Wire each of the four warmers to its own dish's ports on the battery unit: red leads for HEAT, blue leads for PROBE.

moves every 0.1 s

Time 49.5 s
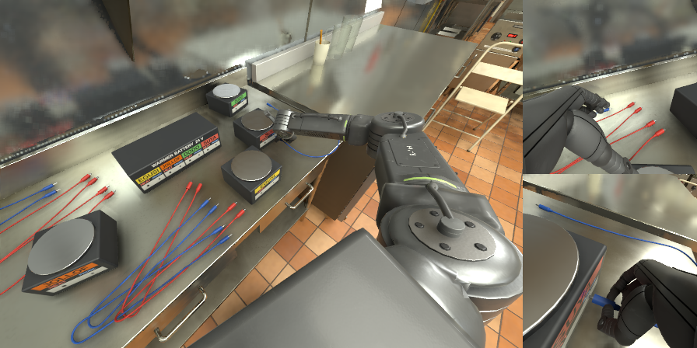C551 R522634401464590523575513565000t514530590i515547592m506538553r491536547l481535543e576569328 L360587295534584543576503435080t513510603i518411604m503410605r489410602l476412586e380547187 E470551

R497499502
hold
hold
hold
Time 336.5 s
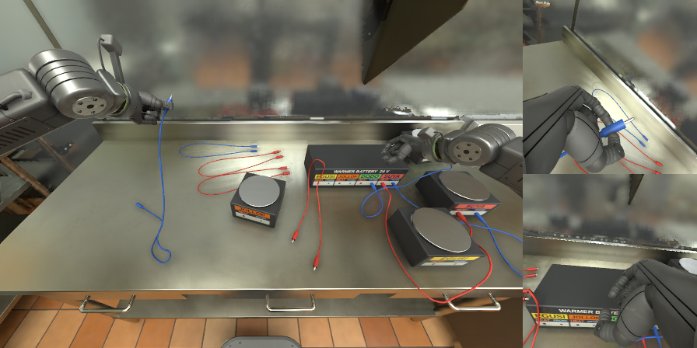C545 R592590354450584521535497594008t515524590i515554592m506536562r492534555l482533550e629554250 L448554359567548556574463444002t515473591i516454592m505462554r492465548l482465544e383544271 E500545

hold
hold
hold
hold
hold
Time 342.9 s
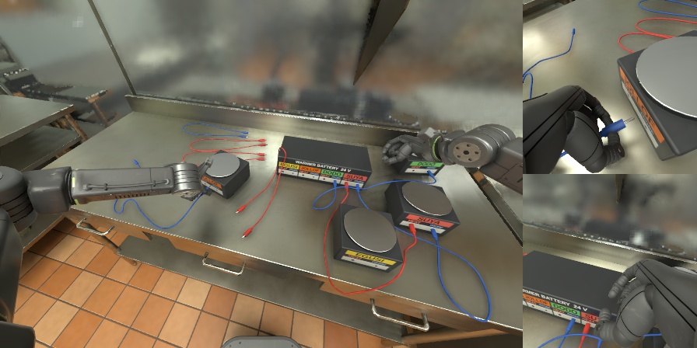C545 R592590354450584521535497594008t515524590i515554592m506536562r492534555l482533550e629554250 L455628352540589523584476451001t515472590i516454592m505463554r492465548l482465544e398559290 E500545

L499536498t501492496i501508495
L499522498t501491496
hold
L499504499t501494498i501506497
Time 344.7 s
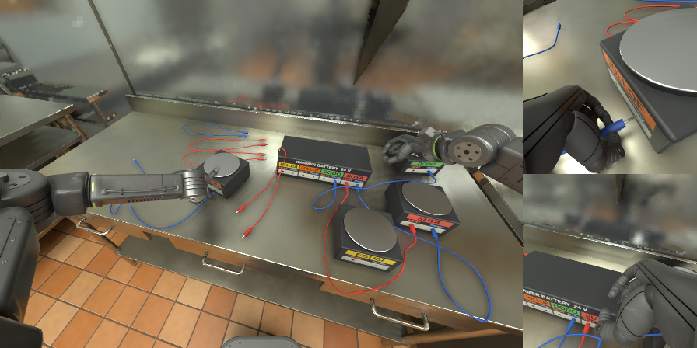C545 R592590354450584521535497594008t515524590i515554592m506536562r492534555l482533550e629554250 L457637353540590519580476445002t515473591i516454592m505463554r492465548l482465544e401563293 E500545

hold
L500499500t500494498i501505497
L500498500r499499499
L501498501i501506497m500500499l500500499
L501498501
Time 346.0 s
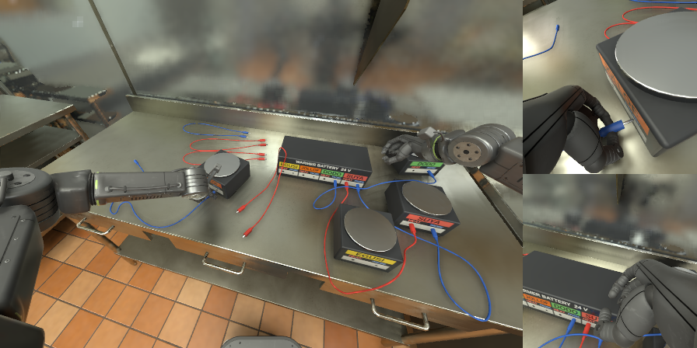C545 R592590354450584521535497594008t515524590i515554592m506536562r492534555l482533550e629554250 L458637355540590519580476445001t514472590i516454591m505463553r491464547l481465543e403563294 E500545

Lt502489495i502511493
L499499498t503488495
L498499496t503489495i500512493
L497499494499497500500
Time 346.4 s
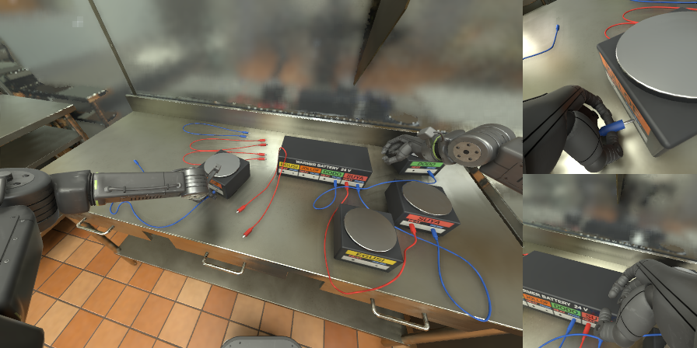C545 R592590354450584521535497594008t515524590i515554592m506536562r492534555l482533550e629554250 L458637355540590519580476445000t514471590i517454591m505463553r491464547l481465543e403563293 E500545

L498499494498492501500t502491496i501510495
L499498495498491501500t501494498i501506497m500499499
Lt501495498i501505497
hold
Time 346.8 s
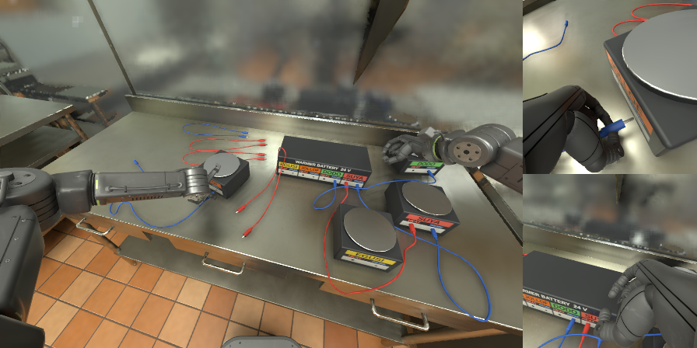C545 R592590354450584521535497594008t515524590i515554592m506536562r492534555l482533550e629554250 L457636353537591520584476452001t515472591i516454592m505462552r491464547l481465543e403563294 E500545

hold
hold
L499500499501503499500
L499500499502507499500
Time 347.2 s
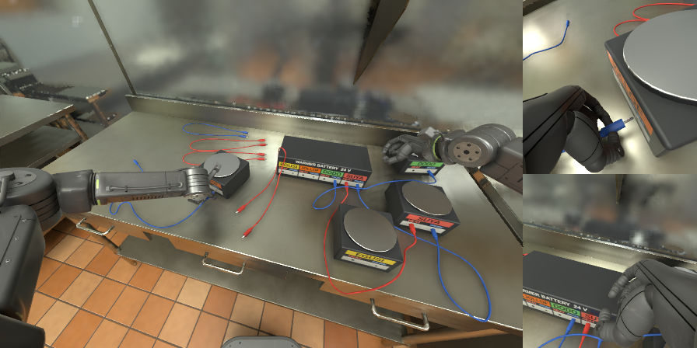C545 R592590354450584521535497594008t515524590i515554592m506536562r492534555l482533550e629554250 L457636353538590520584476452002t515472590i516454592m505462552r491464547l481465543e403563294 E500545

L499500499502507499500
hold
L499500499501502499500
hold
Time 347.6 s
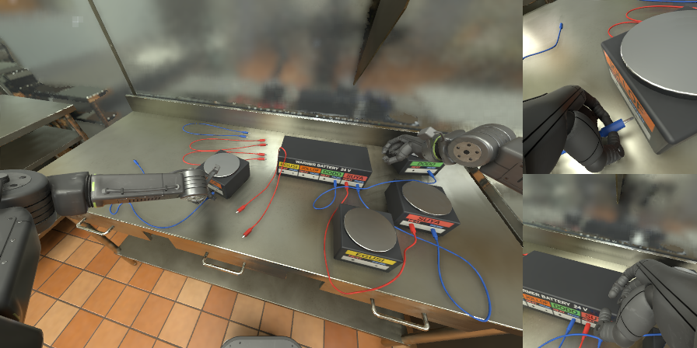C545 R592590354450584521535497594008t515524590i515554592m506536562r492534555l482533550e629554250 L457637353539590519581476447002t515472590i516454592m505462552r491464547l481465543e402563293 E500545

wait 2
L500499500
L501498501
L502498501
L502499502
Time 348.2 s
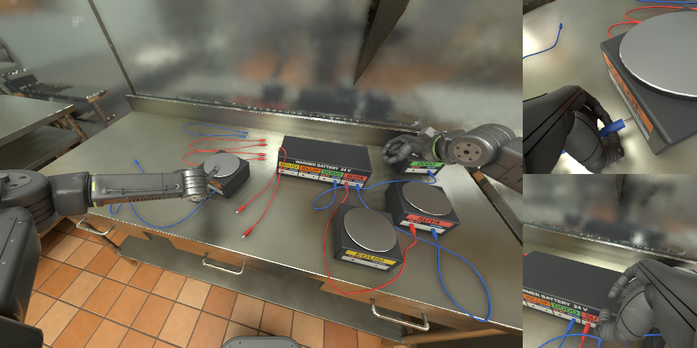C545 R592590354450584521535497594008t515524590i515554592m506536562r492534555l482533550e629554250 L458636354540590520581476447002t515472590i516454592m505462552r491464547l481465543e402563293 E500545

L502499502
L502499503
hold
Li501506497
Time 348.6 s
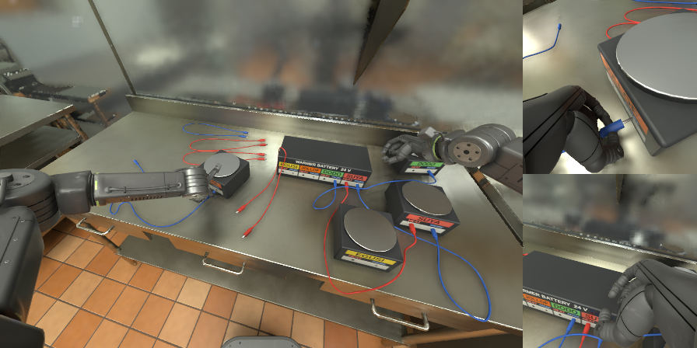C545 R592590354450584521535497594008t515524590i515554592m506536562r492534555l482533550e629554250 L458636355540590520581476447001t514472590i516454592m505462552r491464547l481465543e403563293 E500545

Lt501493497i501508496
L501500501t502492496i502509495
Lt502491496i502510494
Lt502490495i502511493
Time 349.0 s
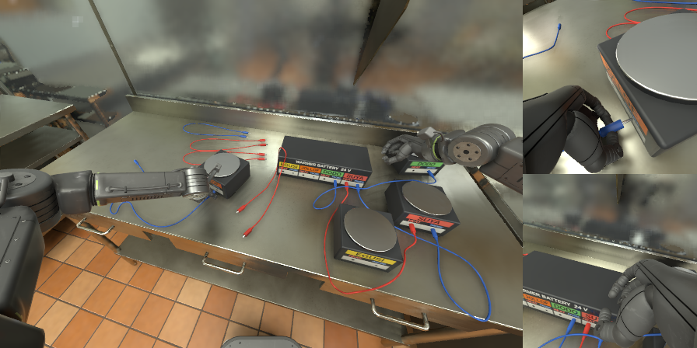C545 R592590354450584521535497594008t515524590i515554592m506536562r492534555l482533550e629554250 L458636355540590520581476447001t514471590i517454592m505462552r491464547l481465543e403563294 E500545

Lt502489495i501512493
hold
L500499498t503489495
L497499495
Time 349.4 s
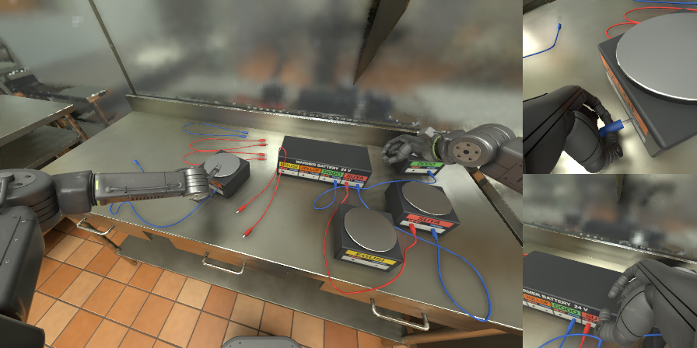C545 R592590354450584521535497594008t515524590i515554592m506536562r492534555l482533550e629554250 L458636355540590520581476447001t514471590i516454591m505462552r491464547l481465543e403563294 E500545

L497499495500499500500
L498499495500497500500t502490496i502510494
L499499496500496500500t501493498i501507496
Lt501495498i501505497
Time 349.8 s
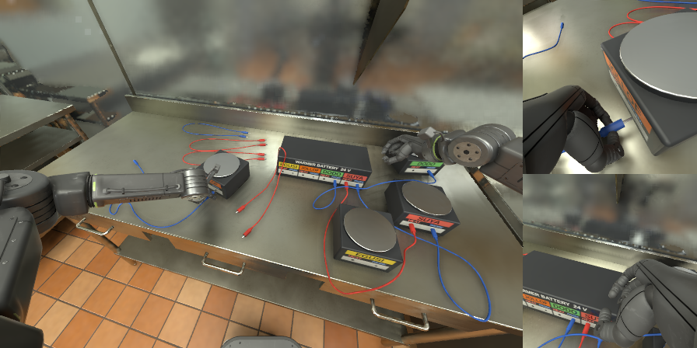C545 R592590354450584521535497594008t515524590i515554592m506536562r492534555l482533550e629554250 L458636354539590521582476449001t515472590i516454591m505462552r491464547l481465543e402563293 E500545

hold
hold
hold
L499500500500503500500
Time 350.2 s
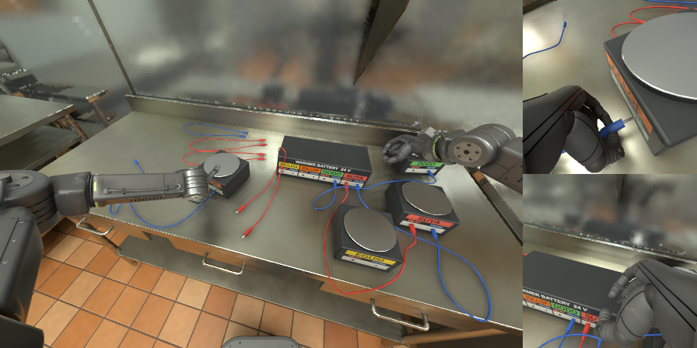C545 R592590354450584521535497594008t515524590i515554592m506536562r492534555l482533550e629554250 L458636353539590521583476450002t515472590i516454592m505462552r491464547l481465543e402564293 E500545

L500499501500506500500
L500499502
L501499502
L501499503501502500500
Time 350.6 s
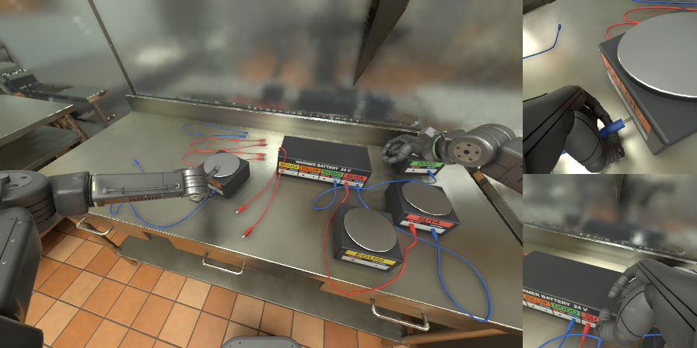C545 R592590354450584521535497594008t515524590i515554592m506536562r492534555l482533550e629554250 L458636354540590519581476446002t515472590i516454592m505462552r491464547l481465543e402563293 E500545

L502499503
hold
Li501506497
L501500501t501493497i501507496
